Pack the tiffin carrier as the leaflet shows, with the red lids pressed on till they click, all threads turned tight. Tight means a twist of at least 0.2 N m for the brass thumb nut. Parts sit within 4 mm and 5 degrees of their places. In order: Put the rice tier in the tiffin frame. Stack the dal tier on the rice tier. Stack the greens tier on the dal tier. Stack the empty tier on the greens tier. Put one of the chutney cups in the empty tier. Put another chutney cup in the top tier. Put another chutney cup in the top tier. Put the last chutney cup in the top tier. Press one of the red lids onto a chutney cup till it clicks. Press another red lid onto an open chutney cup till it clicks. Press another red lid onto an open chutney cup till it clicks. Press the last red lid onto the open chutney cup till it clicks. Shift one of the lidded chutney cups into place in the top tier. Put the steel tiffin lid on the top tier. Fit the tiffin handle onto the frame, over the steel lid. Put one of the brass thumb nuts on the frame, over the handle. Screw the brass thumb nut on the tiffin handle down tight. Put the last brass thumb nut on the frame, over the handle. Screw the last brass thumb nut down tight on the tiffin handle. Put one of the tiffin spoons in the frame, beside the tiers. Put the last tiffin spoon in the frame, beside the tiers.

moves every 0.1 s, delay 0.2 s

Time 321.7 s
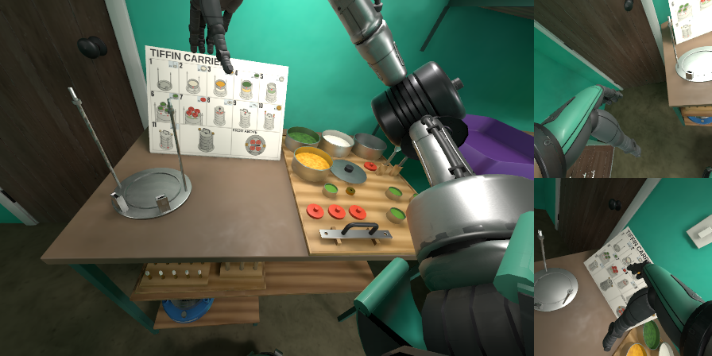C541 R474523356500600500444500583096t515468611i521624614m504623614r487620614l471613596e558521325 L398538266500600500556500417096t515512623i521394624m504394625r487393622l472396602e384531177 E465529

Rt499499499m500504497r500503497l499505494
R502500501t500503502i500496504m500497503r500497503l500500499
R512505507500502500500i500497502m500498501
R525510514500503500500t500514508i500491505m500495502r500496503l501498502
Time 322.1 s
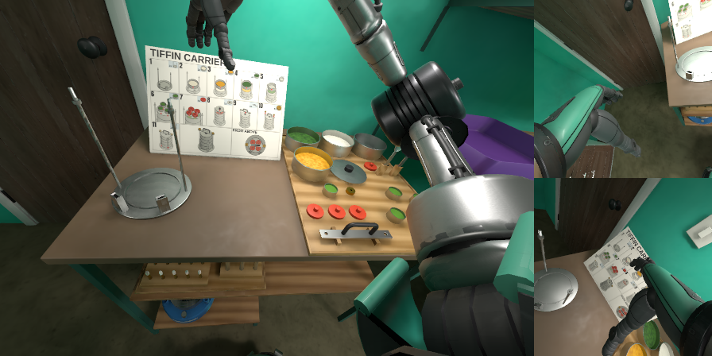C541 R474523356500600500444500583096t515463607i521630607m504630608r487631605l470623586e558521325 L398538266500600500556500417096t515512623i521394624m504394625r487393622l472396602e384531177 E465529

R536514520500505500500t500502502i500498501m500498501
R542517524500506500500t500508505i500493504m500496502
R544519525500506500500t500495497i500502499m500500501l500501499
R544519525500506500500t500504502i500498501m500499500l500500501
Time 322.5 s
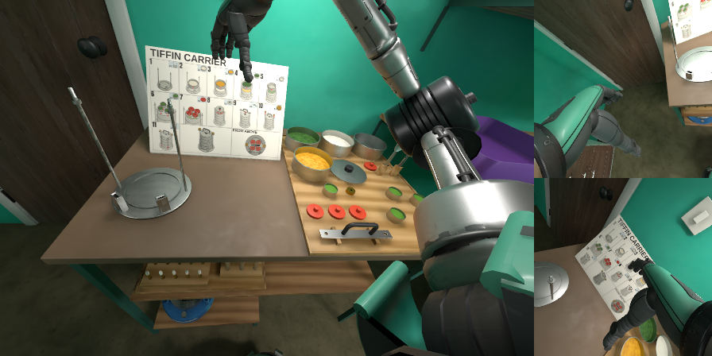C541 R488529364500600501450499587096t515471612i521623612m504625611r487626608l470622587e569526323 L398538266500600500556500417096t515512623i521394624m504394625r487393622l472396602e384531177 E465529

R545519525500506500500t500495498i500504498m500501500e531508487
R545519526500506500500t500497499e530506485
R545520526500506500500
R545520526500507500500l500501499
